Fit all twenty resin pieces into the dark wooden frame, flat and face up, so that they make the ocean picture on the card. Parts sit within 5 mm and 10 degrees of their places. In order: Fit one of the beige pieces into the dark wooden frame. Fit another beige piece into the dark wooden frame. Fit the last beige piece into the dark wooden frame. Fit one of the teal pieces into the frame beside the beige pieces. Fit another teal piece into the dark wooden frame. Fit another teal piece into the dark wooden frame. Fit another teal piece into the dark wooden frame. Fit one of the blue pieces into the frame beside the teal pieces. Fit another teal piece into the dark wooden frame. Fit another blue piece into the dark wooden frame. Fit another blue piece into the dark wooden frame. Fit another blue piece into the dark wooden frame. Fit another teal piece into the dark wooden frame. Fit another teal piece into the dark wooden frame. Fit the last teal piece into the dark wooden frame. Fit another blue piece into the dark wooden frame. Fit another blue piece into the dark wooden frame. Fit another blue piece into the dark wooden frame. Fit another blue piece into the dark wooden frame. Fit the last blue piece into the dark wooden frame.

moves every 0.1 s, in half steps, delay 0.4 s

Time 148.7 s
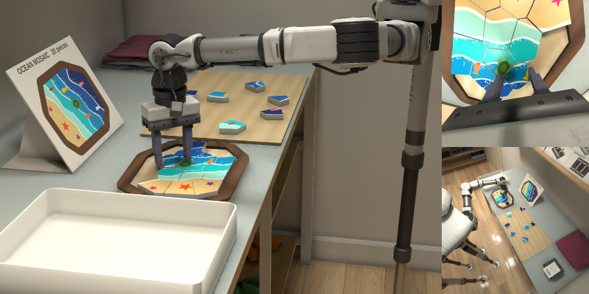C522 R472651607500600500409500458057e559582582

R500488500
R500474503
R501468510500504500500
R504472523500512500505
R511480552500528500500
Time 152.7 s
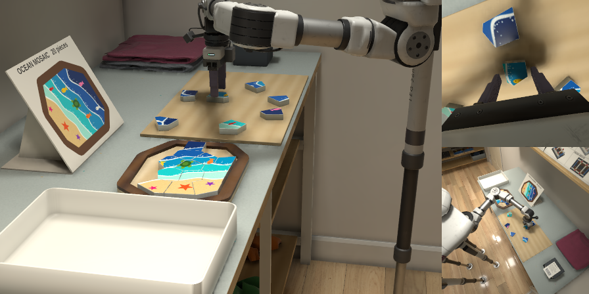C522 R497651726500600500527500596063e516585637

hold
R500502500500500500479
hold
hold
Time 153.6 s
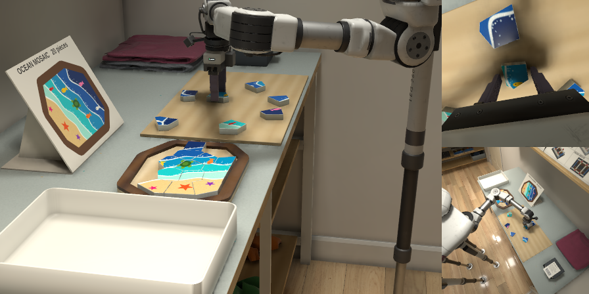C522 R497653726500600500527500596062e515588636

R500500500500500500504
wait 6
R500488500
R500476500
R500466500
R500466500
R498470491
R493476477500498500500
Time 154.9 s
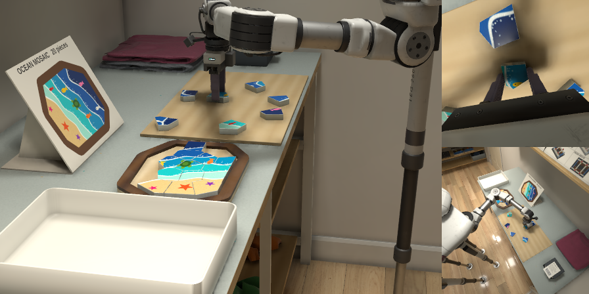C522 R497653726500600500527500596047e515587636

R485484447500496500500
R477492416500496500500
R468498389499494499500
R462500373499492499500
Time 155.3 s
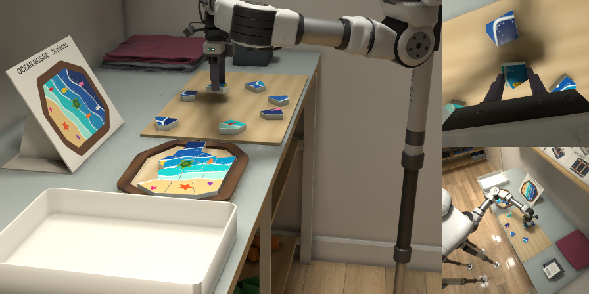C522 R497647726500600500527500596047e516584636

R461500366500492500500
R461500366500492500500
R461500366500492500500
R461500366497492500500e552508432
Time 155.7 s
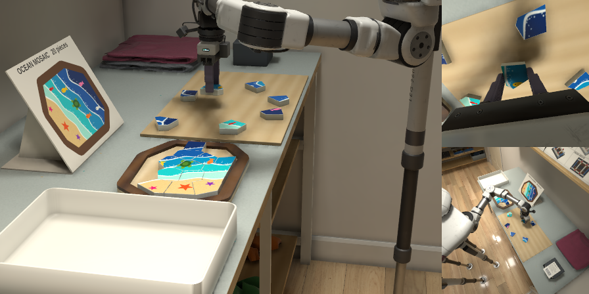C522 R492644710500600500524500597047e521583623

R461500366497494500500e552512438
R460500367500494500500
R461500366500492500500
R461500366500492500500
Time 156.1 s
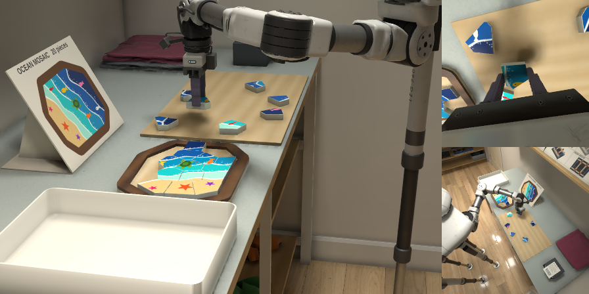C522 R485644685500600501519499598047e532584604

R461498366499492501500
R461500366499492501500
R460500367499492501500
R462502370500492500500
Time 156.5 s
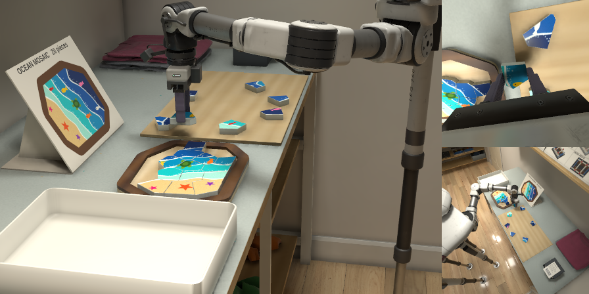C522 R475644654500600500513500599047e543586593

R464504382500494500500
R470506401499494501500
R480508435
R489508464
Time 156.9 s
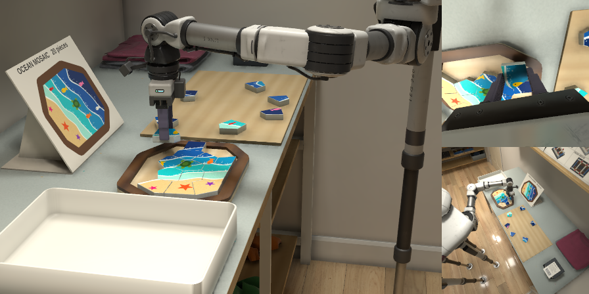C522 R468644630500600500508500600047e549587587

R495508486
R497506497
R499504501
hold
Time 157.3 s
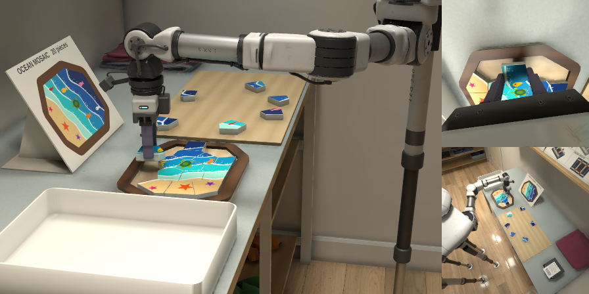C522 R460645605500600500503500600047e550589586

hold
hold
hold
R500504500
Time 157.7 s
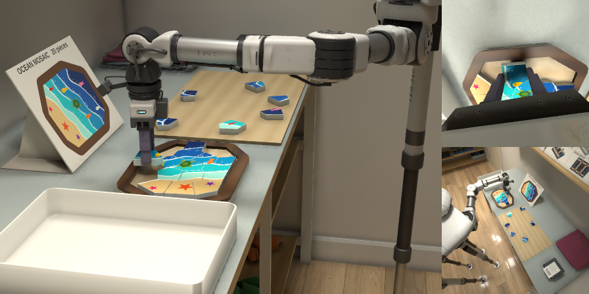C522 R460646604500600499504501600047e549589586

R499508499
R499512499
R497512500500498500500
R499510501
R500506500
R504504499
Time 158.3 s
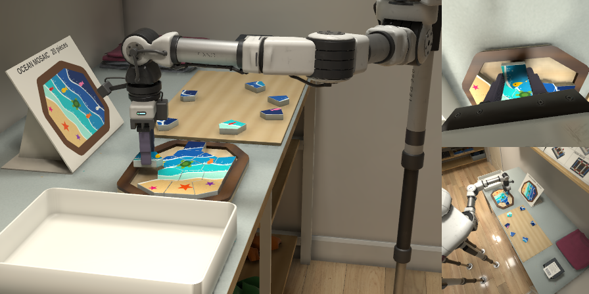C522 R460647603500600499504501600047e549590586

R506504498
R504504499
R503504500
R501508499
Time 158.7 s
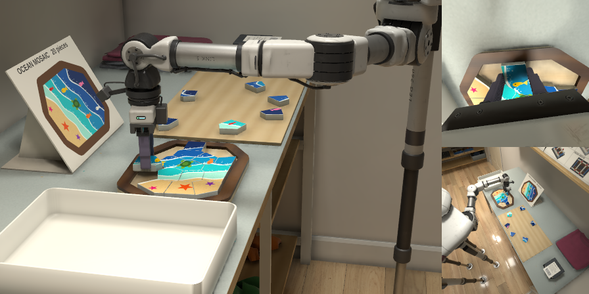C522 R459649604500600499503501600047e549591586

R501514499
R500512500
R500506500
hold
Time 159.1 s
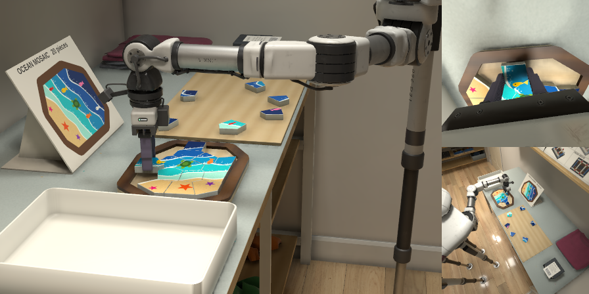C522 R460650603500600499503501600047e550591586

R499500499500500500510
R499500499500500500506
R500500500
hold
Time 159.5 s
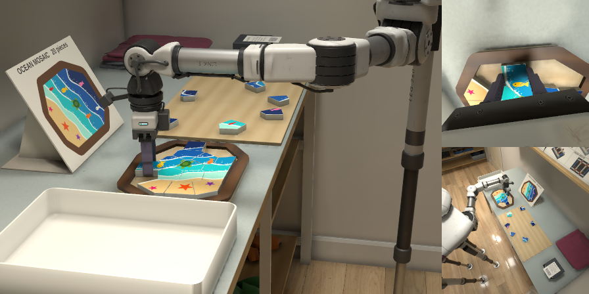C522 R460652603500600499503501600047e550592586

hold
hold
hold
hold
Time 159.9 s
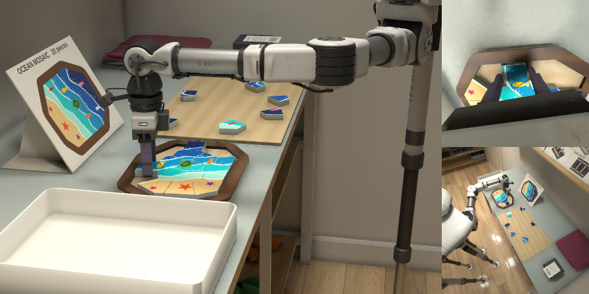C522 R460652603500600499503501600057e550592586

R500490500
R500478500
R500468500
R501468501
R505472509
R512478519500500500524
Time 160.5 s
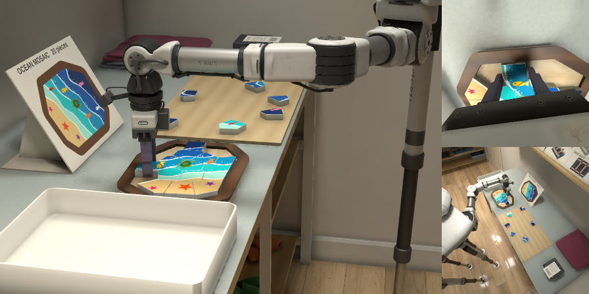C522 R460651603500600499503501600053e550592586

R527486540500502500500
R544494565500504500500
R559498587500506500500
R566498602501506499500
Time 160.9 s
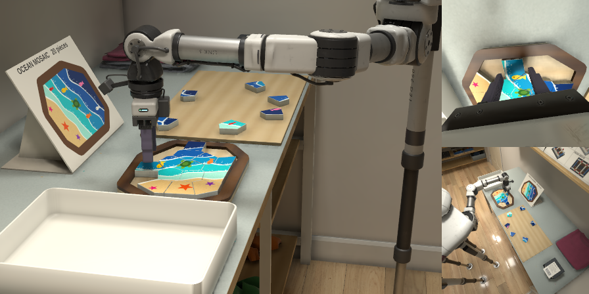C522 R461645604500600499503501600053e550589586

R570500609501506499500e510500494
R572500608500506497500
R572502608
R570500609501506499500
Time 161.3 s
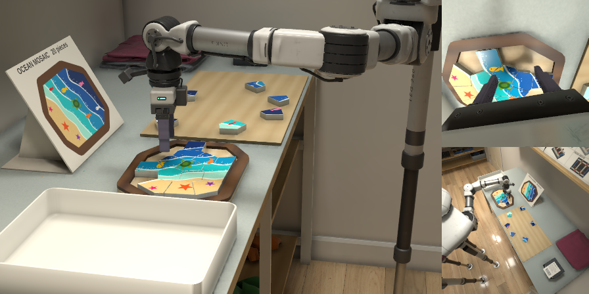C522 R471644619499600499506501600077e555586583

R570502609501506499500
R570504606501506499500
R564508596501506499500
R553512581
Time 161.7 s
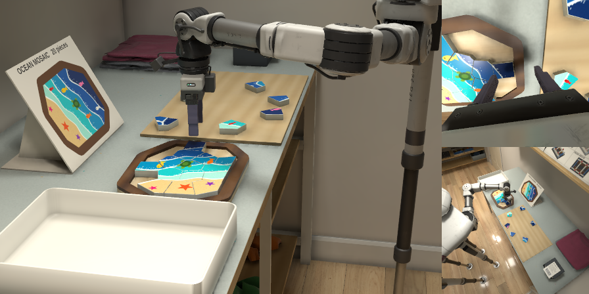C522 R486644641500600499509501600077e556585583

R536516556
R521518532500502500500
R508516515
R501512504
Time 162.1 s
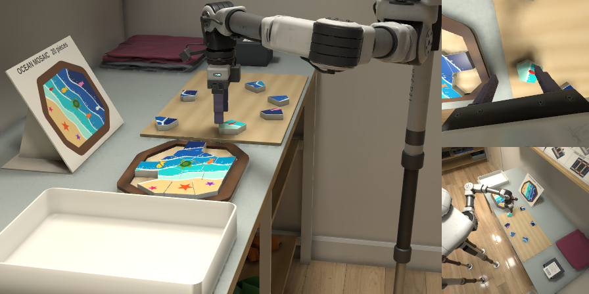C522 R500645661500600500514500599077e552583586

hold
hold
hold
hold
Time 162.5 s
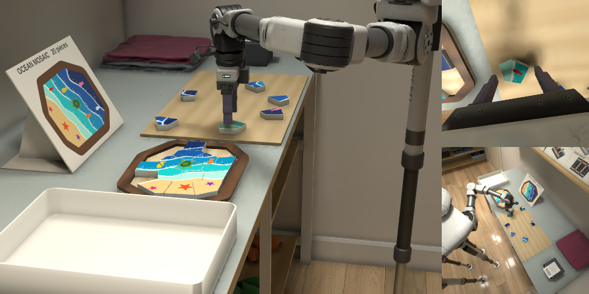C522 R504648668500600500515500599077e548584588

hold
R500504500
R500508500
R500514500
R500514500
R500512500
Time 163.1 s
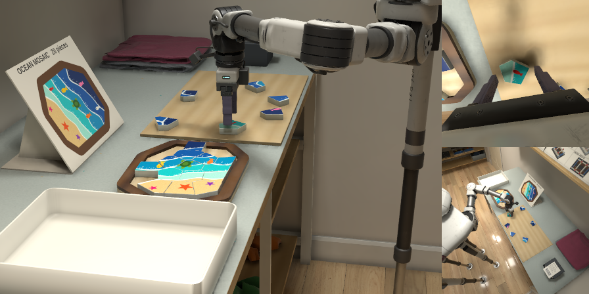C522 R503648668500600500515500599077e548584588

R500510500501500501500
hold
R500504500
hold
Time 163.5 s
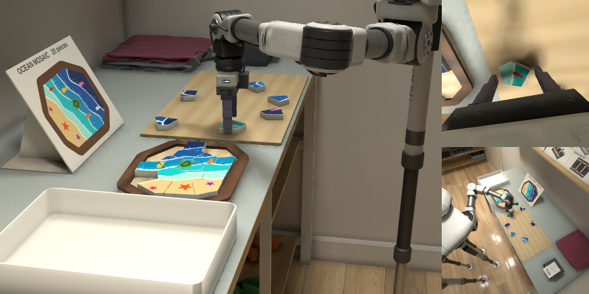C522 R503651667500600500515500599077e548585588

R500500500500500500479
R500500500
hold
hold
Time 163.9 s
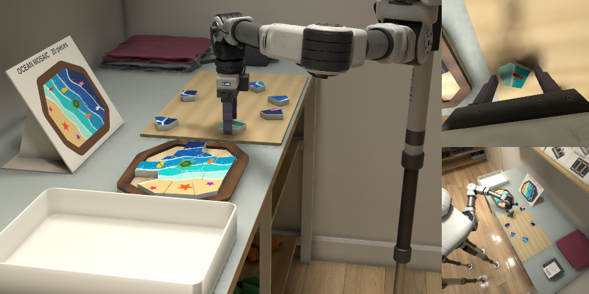C522 R503652668499600500515500599077e548586588

hold
hold
hold
R500500500500500500493
R500500500500500500504
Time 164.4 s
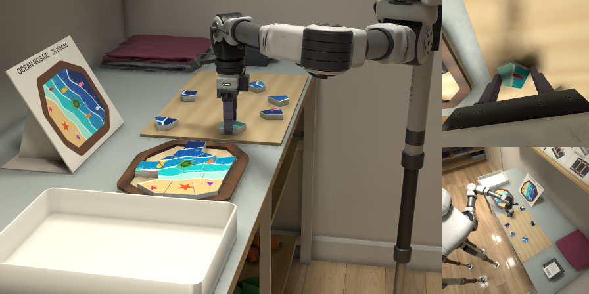C522 R503652668499600500515500599062e548586588

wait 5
R500488500
R500476500
R500468500
R499468499
R495470491500498500500
R488476481500496500500
R476484457500490500500
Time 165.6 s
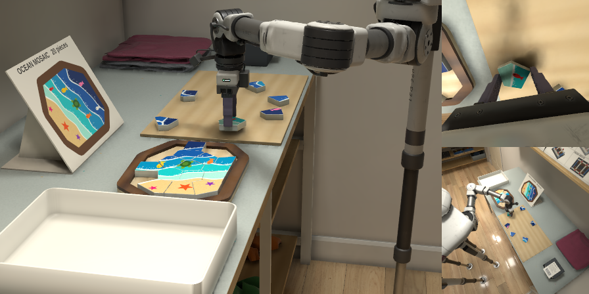C522 R503650668499600500515500599062e548585588

R460492434500484500500
R444498410500478500500e530510479
R437500399499476499500e527514479
R434500390499474499500
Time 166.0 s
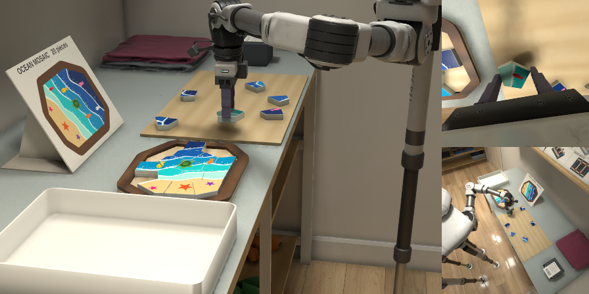C522 R502643665499600501513500599062e550582587

R434500390499474501500
R434500390499474501500
R433500391499474501500
R433500391500474500500
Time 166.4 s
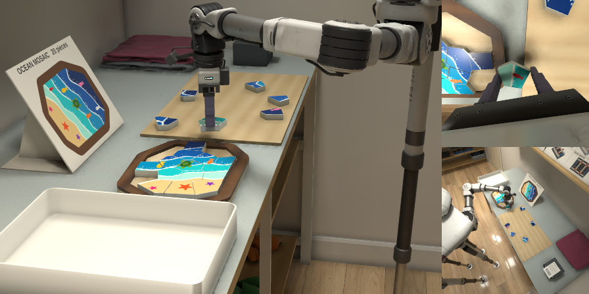C522 R490643646500600501497499600062e556584583

R434500393499474501500
R433502394499474501500
R433502394499474501500
R439504404499476501500
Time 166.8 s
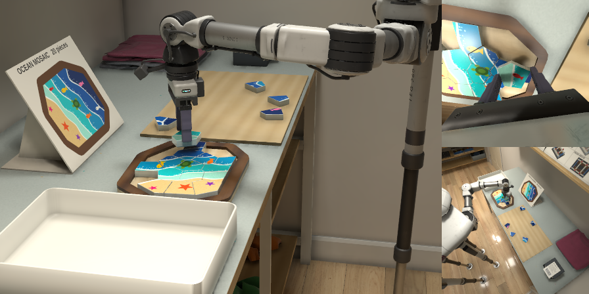C522 R476643623500600500478500598062e558585582

R449506419499480501500
R465508446499488501500
R479510470499494501500
R491508490
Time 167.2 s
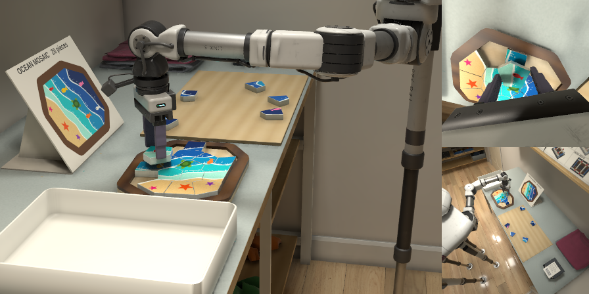C522 R462644601501600500460500592062e553586585

R496506498
hold
hold
R499500501500498500500
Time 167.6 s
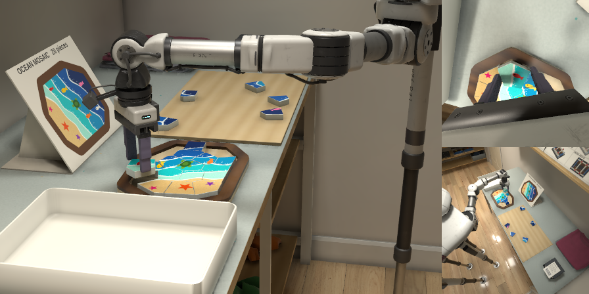C522 R456645591500600500453500588062e547588588

hold
R500500500
hold
hold
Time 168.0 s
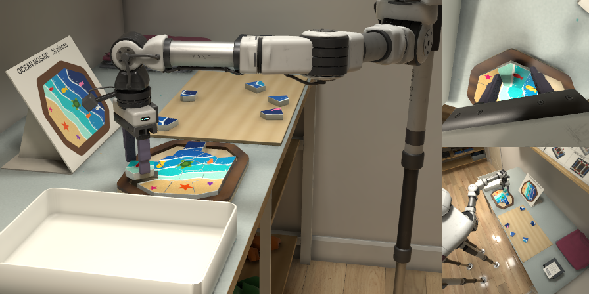C522 R456646591500600499453501588062e547589588

hold
R501502499
R501504499
R501504499
R501504499
R501506499
R500508500
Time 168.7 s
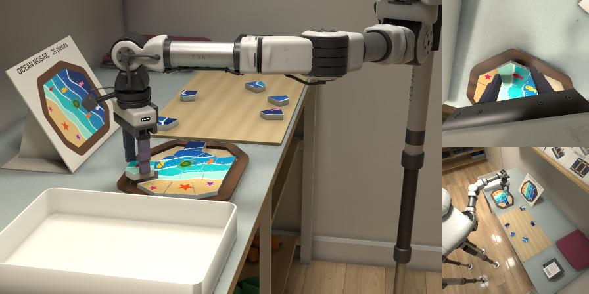C522 R456646591500600499452501588062e547589588

R500508500
R500508500
R507506502
R511504503
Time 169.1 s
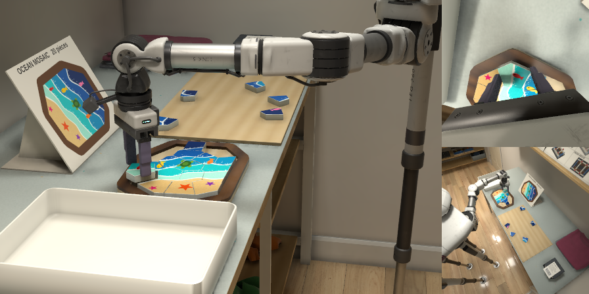C522 R456648590500600499452500588062e547589588

R510502502
hold
R500504500
R500506500
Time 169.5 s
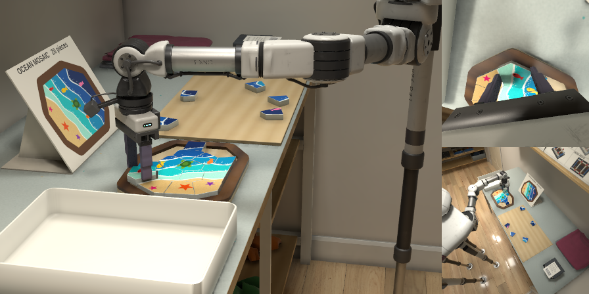C522 R457649591500600499453501588062e548590588

R500506500
R500504500500500500510
R500502500500500500506
hold
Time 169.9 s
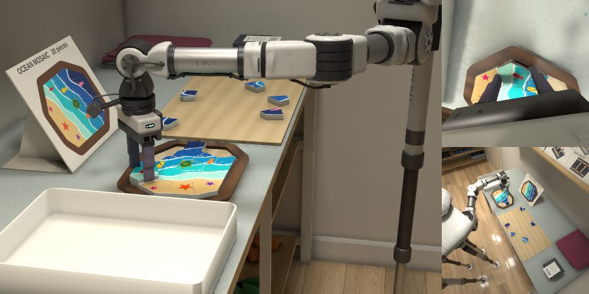C522 R457650591500600499452500588062e549590587

hold
hold
hold
hold
